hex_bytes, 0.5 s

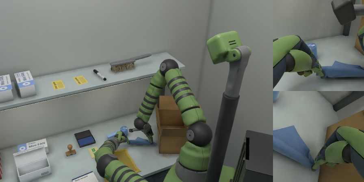R 113 1251 1375, 34 94 -9, 15 4 99, 0, tips 16 35 146, 15 49 145, 6 36 68. L -41 1249 1362, 51 78 38, 22 31 -93, 0, tips 16 -39 145, 14 -53 145, 6 -32 72. Camera 1283, 1 53 85, 100 -1 0

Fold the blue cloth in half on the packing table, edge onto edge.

7FD7C882C80C7F7803FFF7FF73B8197F78AA8257F97E28607E882B815800800800FFF800800800800800800800800800
